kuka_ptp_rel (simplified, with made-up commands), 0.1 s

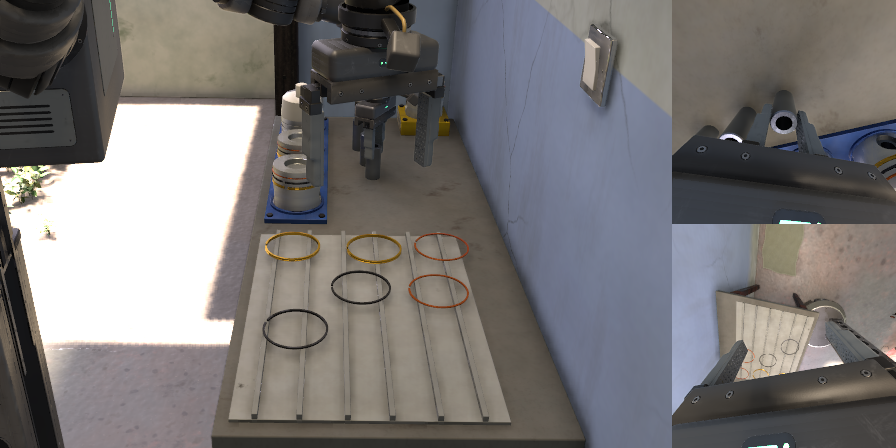R joints 149 52 -137 120 -77 30 -138, 417 -402 409, 0 0 -100, -97 -26 0, 110. L joints 74 28 -92 29 -73 2 -129, 628 442 61, 0 0 -100, -64 -77 0, 33. Torso joints 830. Base. Camera 259 -1056 700, 16 87 -47, 98 -18 2

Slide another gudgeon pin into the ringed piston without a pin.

R: PTP_REL {A1 0.08, A2 0.06, A3 0.01, A4 0.13, A5 -0.02, A6 -0.01, A7 0.08}
L: PTP_REL {A1 0.86, A2 1.46, A3 1.04, A4 3.23, A5 -1.29, A6 -1.35, A7 1.42}
L: GRIP(17.6)
